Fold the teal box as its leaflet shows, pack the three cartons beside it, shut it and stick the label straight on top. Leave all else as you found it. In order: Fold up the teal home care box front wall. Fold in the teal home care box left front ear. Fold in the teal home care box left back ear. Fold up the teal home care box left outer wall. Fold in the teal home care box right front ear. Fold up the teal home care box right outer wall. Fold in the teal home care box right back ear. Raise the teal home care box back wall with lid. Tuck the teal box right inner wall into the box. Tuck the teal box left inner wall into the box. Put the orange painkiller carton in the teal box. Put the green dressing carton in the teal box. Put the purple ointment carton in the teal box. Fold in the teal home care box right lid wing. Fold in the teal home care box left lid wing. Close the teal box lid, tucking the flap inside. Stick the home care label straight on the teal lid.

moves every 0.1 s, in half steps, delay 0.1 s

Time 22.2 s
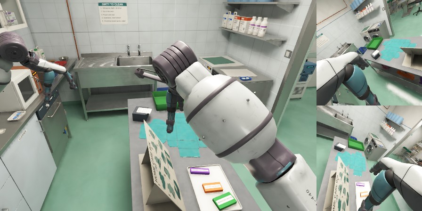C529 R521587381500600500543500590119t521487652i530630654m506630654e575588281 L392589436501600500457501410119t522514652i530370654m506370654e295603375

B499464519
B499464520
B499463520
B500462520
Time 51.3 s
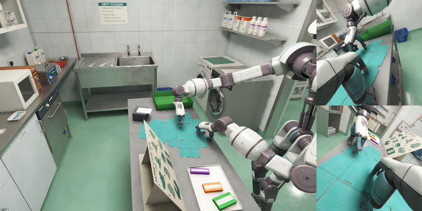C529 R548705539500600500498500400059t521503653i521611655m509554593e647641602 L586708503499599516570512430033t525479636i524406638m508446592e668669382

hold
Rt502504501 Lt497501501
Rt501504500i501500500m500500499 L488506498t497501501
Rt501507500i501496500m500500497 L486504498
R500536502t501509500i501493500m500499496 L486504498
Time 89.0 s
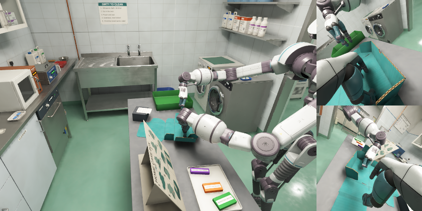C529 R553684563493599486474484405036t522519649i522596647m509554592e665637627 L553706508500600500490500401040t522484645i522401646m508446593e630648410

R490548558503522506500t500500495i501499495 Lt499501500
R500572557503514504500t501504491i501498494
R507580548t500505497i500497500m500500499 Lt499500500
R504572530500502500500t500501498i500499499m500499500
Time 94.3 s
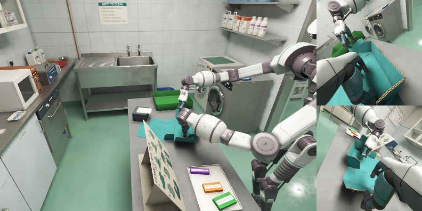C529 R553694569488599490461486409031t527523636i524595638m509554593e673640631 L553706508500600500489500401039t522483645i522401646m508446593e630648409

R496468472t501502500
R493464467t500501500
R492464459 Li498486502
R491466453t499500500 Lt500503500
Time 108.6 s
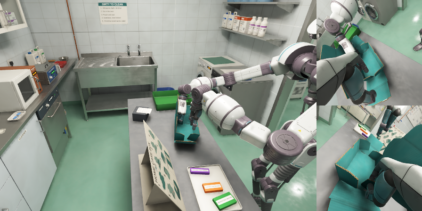C529 R548703541487599501477498403000t524546633i528565635m509556577e657642614 L559668480482593468497467406043t521486649i521398651m508446593e628626385

hold
hold
L498504500500500500500
hold
Lt510495502i500493500m500500503
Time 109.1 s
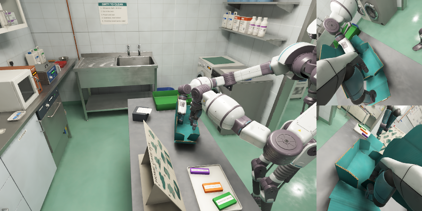C529 R548703541487599501477498403000t524546633i528565635m509556577e657642614 L559668481482593468497466406043t521486649i521398651m508446593e628626385

Lt542477499i503472498m499496525
Lt565451485i506451489m497452559
Lt562428464i509443477m497387545
Lt529419450i511458477m499376510
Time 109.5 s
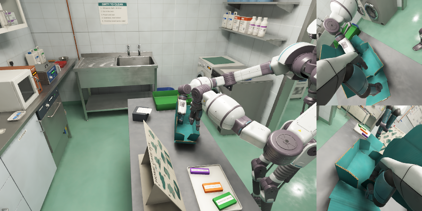C529 R548703541487599501477498403000t524546633i528565635m509556577e657642614 L559668480482593468497467406042t574456645i525361646m506427639e628626385

Lt490430454i510478485
Lt484459471i507491492m501472484
Lt486482487i503502501m501495495
Lt494495498i500525512m500515509
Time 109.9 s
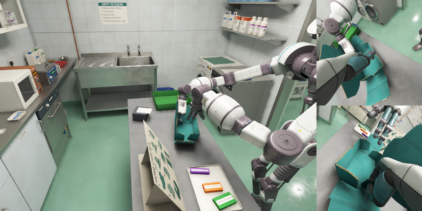C529 R548703541487599501477498403000t524546633i528565635m509556577e657642614 L559668481482593468497467406033t582377593i536329626m506318634e628626385

Lt500502503i497552512m501544514
Lt503506506i497556503m500560509
Lt501505506i498544493m500557495
Lt503505504m500533492
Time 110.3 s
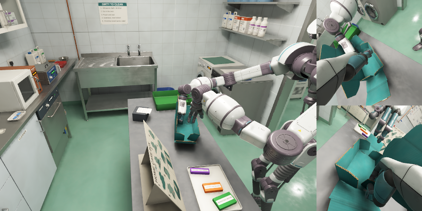C529 R548703541487599501477498403000t524546633i528565635m509556577e657642614 L559668480482593468497467406000t580377595i534377638m507360648e628626385

Li500509495
Li500503498m500505497
hold
L501518490
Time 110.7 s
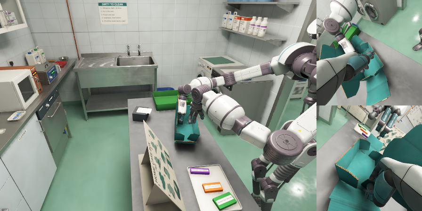C529 R548703541487599501477498403000t524546633i528565635m509556577e657642614 L559668480482593468497467406000t583382599i533399630m507394639e628626385

L505538477
L510560468
R502524498 L511576462e530520469
L500572474
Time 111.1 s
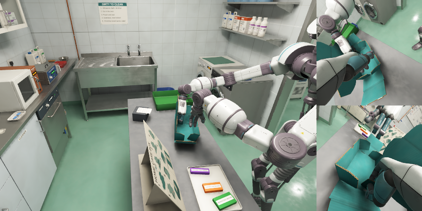C529 R548703541487599501477498403000t524546633i528565635m509556577e657642614 L561675476482593467497466406000t583382599i533399630m507395638e632629381

L488556490
L478538503
L471524506
L468518505
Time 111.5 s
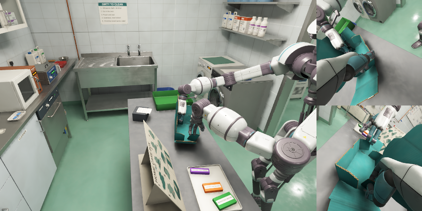C529 R548703541487599501477498403000t524546633i528565635m509556577e657642614 L558687473482593468497467406000t583382599i533400630m506395637e634632381

L468518505
L469520507
L469522507
L475526508
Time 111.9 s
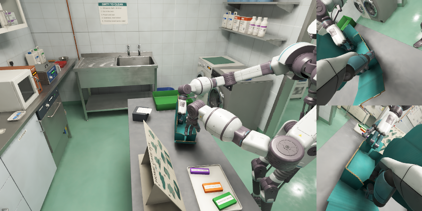C529 R548703541487599501477498403000t524546633i528565635m509556577e657642614 L553689474483593468497467405000t583382599i533400629m506395638e632633385

L483530507i500498501
L490528503
L494526499494500501500
Li501496502
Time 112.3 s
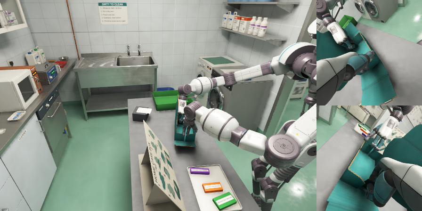C529 R548703541487599501477498403000t524546633i528565635m509556577e657642614 L550692476482594471496469405000t583382599i532402629m508398636e631634387

L494524499m499496502
Rt501513494i502489494m500500501 Li501495502m499495502
R502522498t501506498i501495498 Lm499494503
R502520498t500499500i499500500 Li502495502m498494503
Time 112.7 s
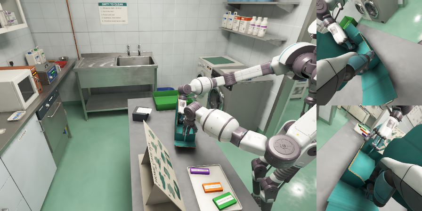C529 R548703541487599501477498403000t524546633i528565635m509556577e657642614 L549692476482594471496470405000t583382599i532401629m508398636e631634387

R502516498i499501500 Li502496503m498493503
R500512498i499500500m500500501 Lm498492503
R498504500i500501500 Lm497492503
R498496500 Lm497492503
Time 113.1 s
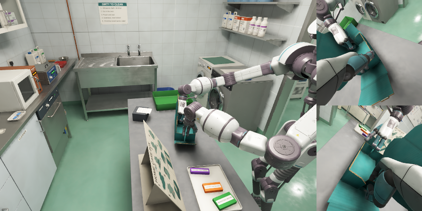C529 R548703541488599501478498403000t524544633i528566635m509556577e657642614 L549692476482594472496471404000t583382599i532399630m508397637e631634387

R498480500t501497500i500504500 Li503497501m497493503
R496460501t501492500i499511500m500498506 Lm497495503
R496436503t500489500i498512500m500499507
R499414506t500493500m500500507 Li502499501m497500502
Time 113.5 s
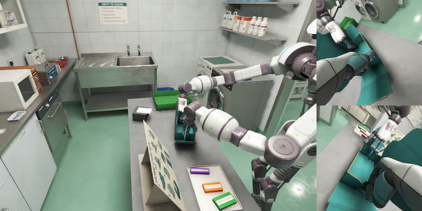C529 R548696541487599501478498403004t525540633i527573635m509555581e657639617 L549691477481594472495471405000t583382599i534398631m507390638e631634387

R507408531492506499500t499498500i499503500m500500508e512464541 Lm497501502
R517418560483512496500t500502500m500500507 Li501500500m497502502
R522434586479516495500t500503500m500499506 Lm497502502
R524444594475516496500 Lm497502502
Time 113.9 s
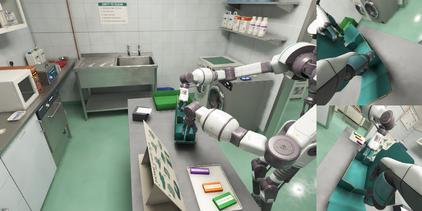C529 R551675549488599494472491404010t524536633i526579635m509555590e663633628 L549691477481594472495471404000t583382599i534399630m507392638e631634387

R520462582477514497500t500501500m500500502 Lm498502501
R513476561484512498500 Li501499501
R507490531492506497500
R499500510 Li500499501
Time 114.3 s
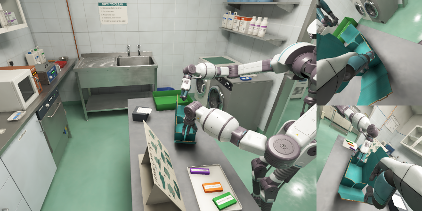C529 R556666565487598482462478410009t524538633i526579635m509555593e674632636 L549691477481594472495471405000t583382599i534399630m506396638e631634387

hold
hold
hold
hold
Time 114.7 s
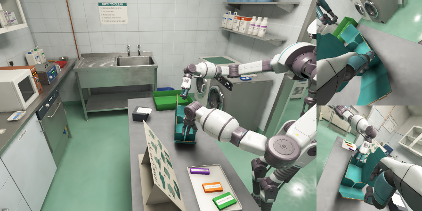C529 R556666565488598481462478410009t524538633i526579635m509555593e673632636 L549691477481594472495470405000t583382599i533400630m506397637e631634387

Rt500498503i499503504m500500502 Lm498497502
Rt500488513i499515515m499501518
Rt500471520i500534520m497522546
Rt499457516i503540514m497559557 Lm499496502
Rt500463507i505532504m498571542
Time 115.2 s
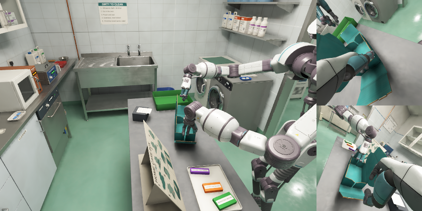C529 R556666565488598481462478410044t524519650i525604654m507562626e673632636 L549691477481594472495470405000t583382599i533400630m506396637e631634387

Rt498476499m500556516
Rt498490498i502508498m500525501
Rt498495499m500509499 Lm498497502
Li501499500
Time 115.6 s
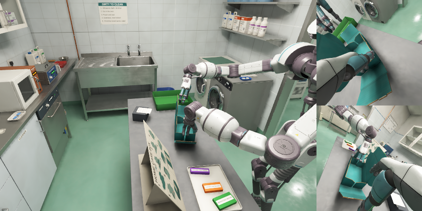C529 R556666565488598481462478410119t522488652i529628654m506628654e673632636 L549691477481594472495470405000t583382599i533400630m507395637e631634387

hold
Rt500502501i500499500m500499500
R494508501500500500500t500504501 L494526489i502499501
R492514503501500504500t500502501m500499500 L493526481
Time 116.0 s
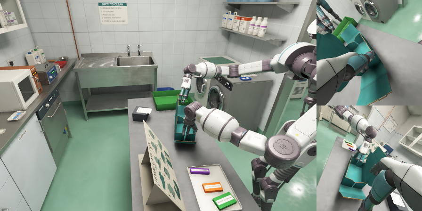C529 R556666565488598481462478410119t522486652i529627654m506630654e673632636 L549691477481594472495470405000t583382599i533400629m507394637e631634387

R491520505501500506500t500503501i501500499m500496500 L493526479m498498502
R491524505501500508500t500505501i501503499m500498500 Lm497499502
R489526506499500510500t500501500i501506498m500499500e513506506 L495526491
R489532508500500512500t500502500i500504498m500497500e515508506
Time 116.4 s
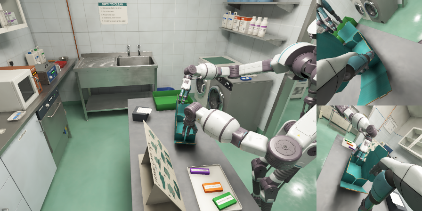C529 R555670566483597482464477410111t522492654i530621656m506627654e676634636 L549691475481594472495471404000t583382599i533399629m507396637e632634386

R481532509501500510500t500503499i500502498m500495500e508514497
R468526505501500508500t500505500i500501499m500494500
R457518498t499505500i500499498m500495500
R453512495t499506500i500498498m500495500 Lm498496502
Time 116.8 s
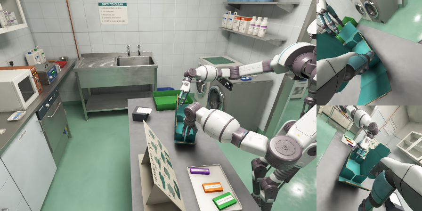C529 R551675568476595482466474410104t522496653i530618657m506622654e674637634 L549691475481594472496471405000t583382599i533399629m506396637e632634386

R455508494t500506500m500495500
R463508497t500505500i500496499m500495500
R480506501t500505500m500495500 Li500500501m499496503
R495502505t500505500i500496500m499495500
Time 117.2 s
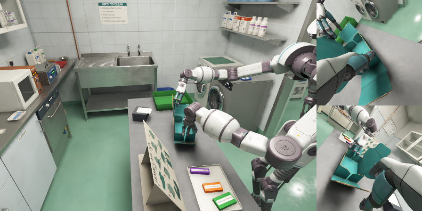C529 R543676567476595482466474410092t521502653i530615655m507615654e669637629 L549691475481594472496471404000t583382599i534399630m506396637e632634386

R507500509t500505500i500496500m499495500
R516498510500502500500t500505500i500495500m499495500
R520498513t500505500m500495500 Lm500496502
R525498517t500505500i500495500m500495500 Li501501501
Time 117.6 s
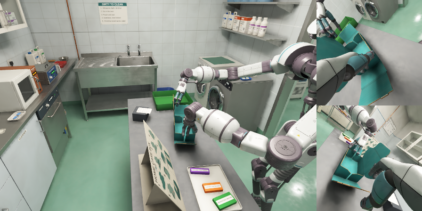C529 R546675569475595482465474410081t521508653i530610655m506609654e673636633 L549691475481594472496471404000t583382599i533399630m506395638e632634386

R527496518t500504500i500496500m500495500
R527494522500500498500t500504500i500495500m500495500
R521498519499500496500t500504500i500496500m500495500
R513502518499500494500t500504500i500495500m500495500 Lm499497501
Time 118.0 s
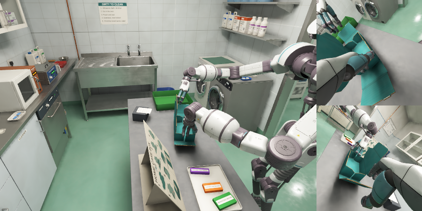C529 R553673573476595483465475410070t521513653i530604655m506603654e679635637 L549691475481594472496471404000t583382599i533400630m507395638e632634386

R506502515499500494500t500504500i500495500m500495500e503488510
R502502514499500494500t500504500i500495500m500495500
R500502512499500494500t500504500i500495500m500495500
R497506510499500494500t500504500i500495500m500495500 Lm498497501
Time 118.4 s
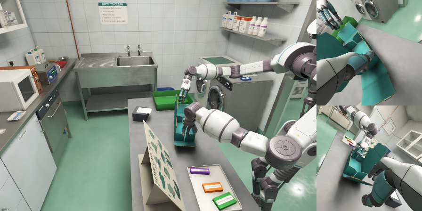C529 R555673576479596482464475410061t521517653i529599655m506598654e680634639 L549691475482594472496471404000t583382599i533400630m507395638e632634386

R497506508499500494500t500504500i500495500m500495500
R495504509501500494500t500504500i500495500m500495500
R495504511501500494500t500507500i500495500m500495500 Li501499502
R495506511t500504500i500494500m500495500
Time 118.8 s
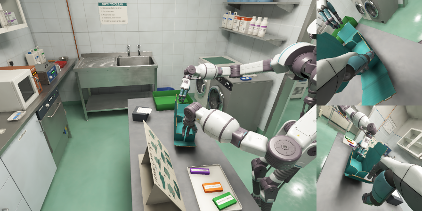C529 R556673579483597482463477410049t521522653i529592655m506591654e678633639 L549691475482594472496471405000t583382599i533400630m507395637e632634386

R495510511499500496500t500506500i500494500m500495500 Lm498498502
R495512511497500494500i500494500m500495500 Li501498501
R496524513497500494500t500507500i500494500m500495500
R496540513497500494500t500504500i500494500m500495500
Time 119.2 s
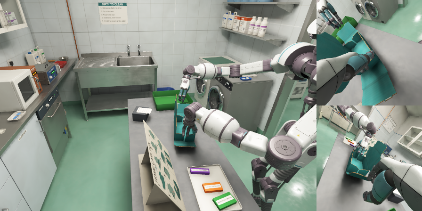C529 R556674581486597481462477410036t522528653i529585655m506585654e678633638 L549691475482594472496471405000t583382599i533400630m507395638e632634386

R497550510496500499500t500506500i500494500m500495500
R499554506494498501500i500494500m500495500 Li502498501
R500554498490500503500t500504500m500496500 Lm498498501
R500548488487500506500t500499500i501500500m499500500
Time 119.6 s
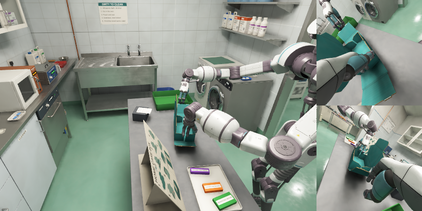C529 R557683583487597477463474411025t522534653i529579655m506579654e679637636 L549691475482594472496471404000t583382599i533400630m507395638e632634386

R505532477483500507500t500502500m500502500e517530491
R505512463479500509500i500503500e519528491
R506500457477498509500t500499500i500504500m500504500 Lm498498502
R506500455475496510500t499500500i500501500m500501500
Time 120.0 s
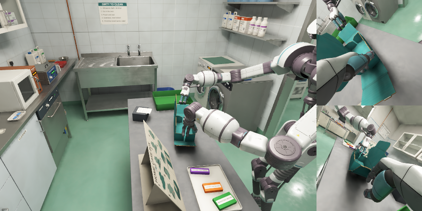C529 R558689576481591463465459416023t522536653i530579655m506580654e683646633 L549691475482594472496471404000t583382599i533399630m507395637e632634386

R500500458475494510500t500497500i500504500m500504500
R494500456477492509500t499500500i500501500m500500501
R490500457479490507500t500496500i500504500m500504500
R490502457481488507500t500494500i500506500m500506500 Lm499497502
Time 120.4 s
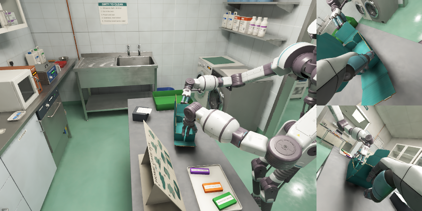C529 R558687565477581447473442423028t521534653i530582655m506582655e683654626 L549691475482594472496471404000t583382599i533400630m507396637e632634386

R490500471487492506500m500507500
R494502487494496501500m500506500
Rm500502500 Lm498496502
Rm500499500
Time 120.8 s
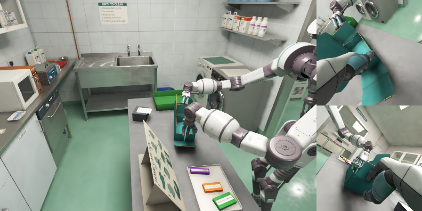C529 R557687560478576439478435427040t521528653i530588655m506589655e681656622 L549691475482594472496471404000t583382599i533400630m507396637e632634386

Rm500499500
hold
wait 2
R494502499
hold
